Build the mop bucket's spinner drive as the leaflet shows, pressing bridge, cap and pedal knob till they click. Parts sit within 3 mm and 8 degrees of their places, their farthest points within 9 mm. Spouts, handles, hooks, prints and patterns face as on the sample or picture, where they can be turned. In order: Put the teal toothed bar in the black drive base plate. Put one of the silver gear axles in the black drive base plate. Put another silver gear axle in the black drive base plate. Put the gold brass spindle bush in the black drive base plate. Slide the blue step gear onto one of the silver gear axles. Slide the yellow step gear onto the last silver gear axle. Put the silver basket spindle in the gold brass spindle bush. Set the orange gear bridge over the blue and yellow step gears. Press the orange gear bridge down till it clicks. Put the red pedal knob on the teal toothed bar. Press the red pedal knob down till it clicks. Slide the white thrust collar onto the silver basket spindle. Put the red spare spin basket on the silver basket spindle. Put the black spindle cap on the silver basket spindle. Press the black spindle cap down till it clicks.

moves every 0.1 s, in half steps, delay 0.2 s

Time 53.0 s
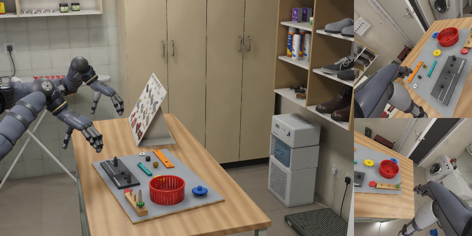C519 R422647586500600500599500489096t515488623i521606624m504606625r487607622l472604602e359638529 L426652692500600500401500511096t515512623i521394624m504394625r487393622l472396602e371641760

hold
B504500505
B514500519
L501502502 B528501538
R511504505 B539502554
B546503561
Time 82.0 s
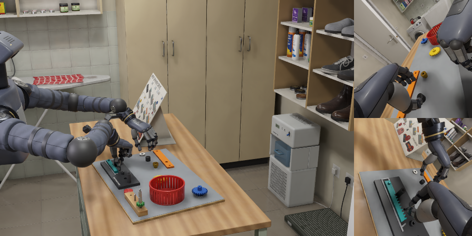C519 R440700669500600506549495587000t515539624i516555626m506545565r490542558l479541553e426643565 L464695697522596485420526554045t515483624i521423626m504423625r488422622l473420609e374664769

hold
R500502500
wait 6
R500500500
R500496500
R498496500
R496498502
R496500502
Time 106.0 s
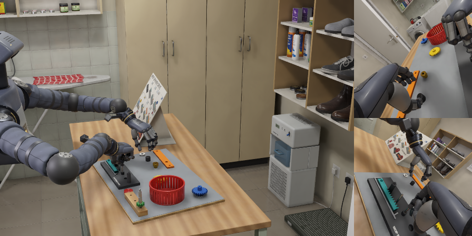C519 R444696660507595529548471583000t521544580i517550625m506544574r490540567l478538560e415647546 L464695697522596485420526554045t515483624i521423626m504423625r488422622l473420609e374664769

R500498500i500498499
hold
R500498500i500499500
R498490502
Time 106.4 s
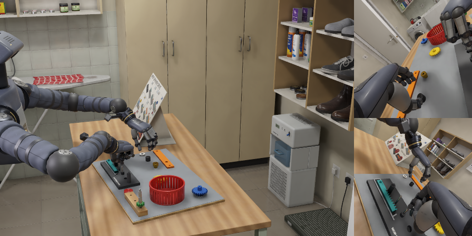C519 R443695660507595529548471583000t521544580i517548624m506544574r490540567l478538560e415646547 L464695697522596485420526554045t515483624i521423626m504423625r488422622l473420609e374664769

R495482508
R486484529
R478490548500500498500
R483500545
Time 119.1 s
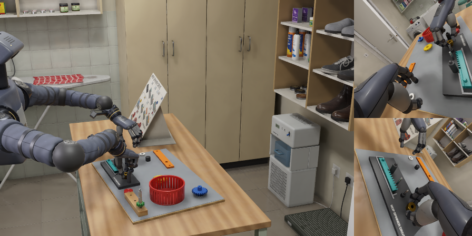C519 R447704651500600504549497587016t515531624i524561626m506562626r490543556l478542551e419640551 L447695707521597485420526554045t515483624i521423626m504423625r488422622l473420609e357660780

hold
hold
hold
hold
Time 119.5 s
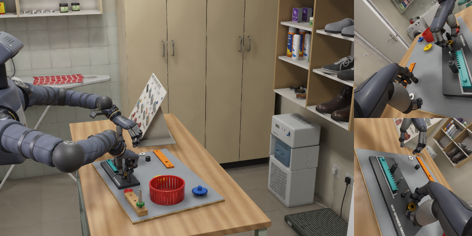C519 R447704651500600504549496587016t515531624i524561626m506562625r490543556l478542551e419641551 L447695707521597485420526554045t515483624i521423626m504423625r488422622l473420609e357660780

R500504498
R500502498
hold
Rt500511497i499494498m500495498
Rt500504499i500498499m500498499
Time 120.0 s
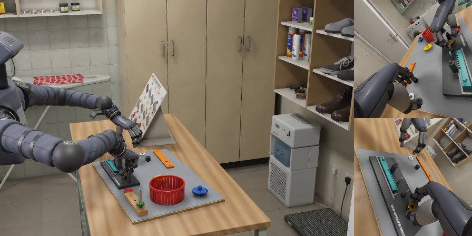C519 R447704651500600504549496587017t515530624i524562626m506563625r490543556l478542551e419641551 L447695707521597485420526554045t515483624i521423626m504423625r488422622l473420609e357660780

Rt500499500i500501500m500501500
Rt500498500i500502500m500502500
Rt500497500i500503500m500503500
Rt500496500i500504500m500504500
Rt500494500i500508500m500507500r500498504l500499504
Ri500506500r500499504l500499503
Rr500498507l501498506
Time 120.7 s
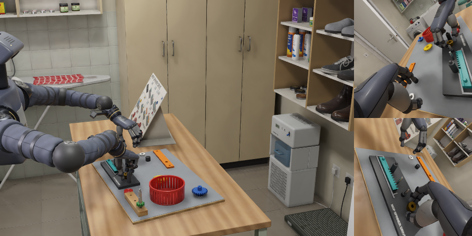C519 R447704651500600504549497587027t515526624i524567626m506568626r490543557l478541551e419641551 L447695707521597485420526554045t515483624i521423626m504423625r488422622l473420609e357660780

Rm500501500r500500504l500500503
Rr500500504l500500503
Rr500500502l500500502
Rr500500502
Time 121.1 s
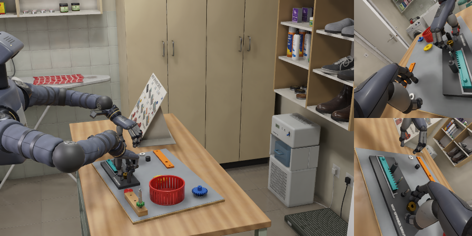C519 R447704651500600504549497587033t515523624i524571626m506571626r490541564l478540557e419641551 L447695707521597485420526554045t515483624i521423626m504423625r488422622l473420609e357660780

hold
Rr500499501l501500501
R500498500r500499501
R500488500
R500478500498500500500r500500501l500499501
R498474500496500500500
R498476502494500500500
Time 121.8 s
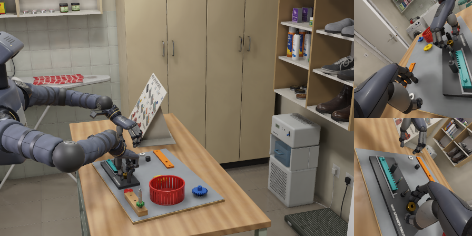C519 R447703651500600503549497587033t515523624i524571626m506571626r490540566l479540559e419639551 L447695707521597485420526554045t515483624i521423626m504423625r488422622l473420609e357660780

R500486500
R500496500
hold
Rt500504500i500495500m500495500
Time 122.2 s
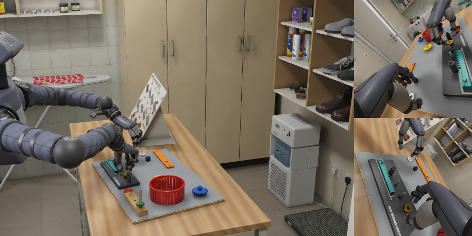C519 R447699651501600500549499587033t515523624i524571626m506571626r490540566l478539560e419638551 L447695707521597485420526554045t515483624i521423626m504423625r488422622l473420609e357660780

Rt500505500i500494500
Rt500505500i500494500m500494500
Rt500505500i500494500m500494500
Rt500504500i500494500m500494500
Rt500504500i500494500m500494500
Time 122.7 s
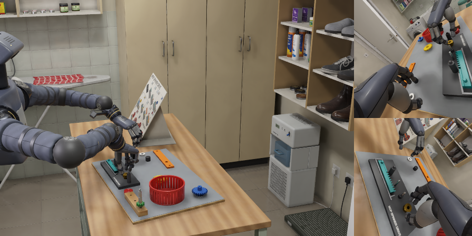C519 R447699651501600500549499587023t515527624i524565626m506565626r490540566l478539560e419638551 L447695707521597485420526554045t515483624i521423626m504423625r488422622l473420609e357660780

Rt500504500i500493500m500494500
Rt500505500i500493500m500494500
Rt500505500i500493500m500494500
Rt500505500i500494499m500494499
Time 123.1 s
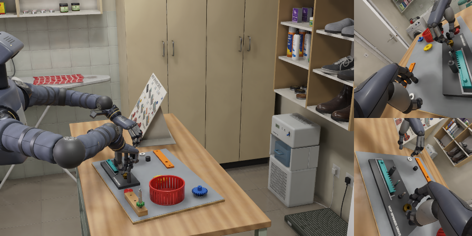C519 R447699651501600500549499587010t515532624i524557626m506558626r490540566l478539560e419638551 L447695707521597485420526554045t515483624i521423626m504423625r488422622l473420609e357660780

Rt500505500
Rt500505500
Rt500505500
R500508500t500503499i499499500m500499500
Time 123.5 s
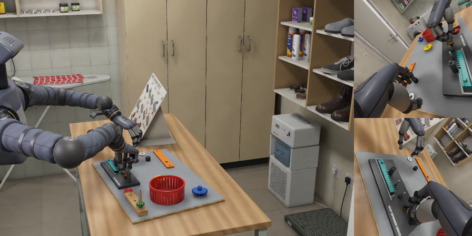C519 R447699651501600500549499587000t515539625i524550625m506551625r490540566l478539560e419638551 L447695707521597485420526554045t515483624i521423626m504423625r488422622l473420609e357660780

R500516500t500507497i498496499m500496499r500500498l500501498
R500522500t501512495i498493497m500493497r500500497l501500497
R500524500t501514495i498493497l501501497
R500532498r500500497l501501497
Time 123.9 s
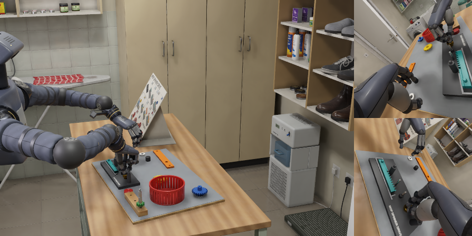C519 R447700651501600501549499587000t515541624i523550625m506549625r490540565l478539559e419639552 L447695707521597485420526554045t515483624i521423626m504423625r488422622l473420609e357660780

R500538496498500502500r500500497
R502538496r500500497l500500498 L504502500
R500542496r500500497l500500498
R500544496l500500498e502510504
